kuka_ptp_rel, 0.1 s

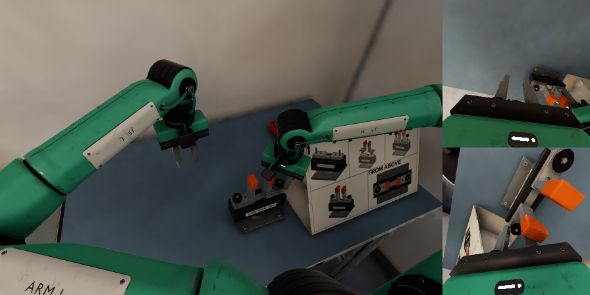R joints 98 -16 -105 81 -84 76 -64, 456 236 121, 7 -3 -100, 35 94 0, 30. L joints 118 91 -108 121 -84 99 -116, 408 484 232, -2 -2 -100, 56 -83 0, 30. Torso joints 673. Base. Camera 40 334 648, 71 12 -70, 15 -99 -2

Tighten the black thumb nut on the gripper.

R: PTP_REL {A1 0.01, A2 0.22, A3 0.03, A4 0.28, A5 -0.03, A6 -0.10, A7 -0.05}
R: GRIP(0.0)
L: PTP_REL {A1 0.01, A2 -0.03, A3 0.01, A4 0.03, A5 0.01, A6 0.01, A7 0.05}
